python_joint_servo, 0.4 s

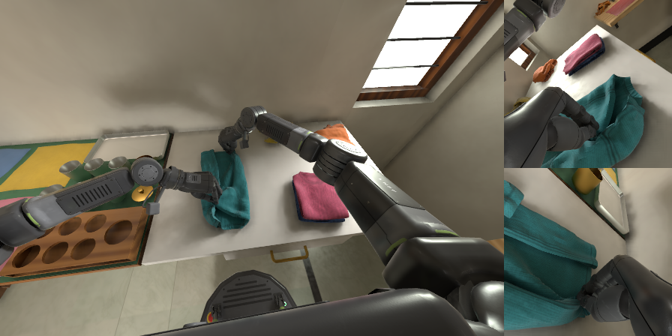R joints 73 10 -73 51 84 -54 -45, 628 7 859, 17 -5 -98, 28 96 0, 0, tips 15 46 123, 22 50 125, 3 49 126, -13 47 122, -27 49 109. L joints 66 51 -82 110 103 -44 -45, 386 76 870, 0 -21 -98, -4 98 -21, 0, tips 15 -48 124, 23 -53 127, 7 -48 123, -12 -47 122, -28 -49 109. Torso joints 294. Base. Head -8 48. Camera 90 -10 1380, 63 -9 -77, -14 -99 1
right.servo_j([1.271, 0.178, -1.266, 0.895, 1.461, -0.935, -0.783])
right.gripper.move(0.000)
right.move_thumb(0.015, 0.046, 0.123)
right.move_index(0.022, 0.050, 0.125)
right.move_middle(0.003, 0.049, 0.126)
right.move_ring(-0.013, 0.047, 0.122)
right.move_little(-0.027, 0.049, 0.109)
left.servo_j([1.151, 0.887, -1.423, 1.912, 1.795, -0.766, -0.781])
left.gripper.move(0.000)
left.move_thumb(0.015, -0.048, 0.124)
left.move_index(0.023, -0.053, 0.127)
left.move_middle(0.007, -0.048, 0.123)
left.move_ring(-0.012, -0.047, 0.122)
left.move_little(-0.028, -0.049, 0.109)
torso.move(0.294)
base.move(0.000, 0.000, 0.000)
head.move(-0.140, 0.837)

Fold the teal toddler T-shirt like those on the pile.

right.servo_j([1.271, 0.178, -1.266, 0.895, 1.461, -0.935, -0.784])
right.gripper.move(0.028)
right.move_thumb(0.015, 0.022, 0.124)
right.move_index(0.021, 0.068, 0.126)
right.move_middle(0.004, 0.071, 0.126)
right.move_ring(-0.013, 0.067, 0.122)
right.move_little(-0.029, 0.072, 0.110)
left.gripper.move(0.025)
left.move_thumb(0.015, -0.024, 0.124)
left.move_index(0.022, -0.070, 0.125)
left.move_middle(0.005, -0.065, 0.125)
left.move_ring(-0.013, -0.067, 0.122)
left.move_little(-0.028, -0.071, 0.110)
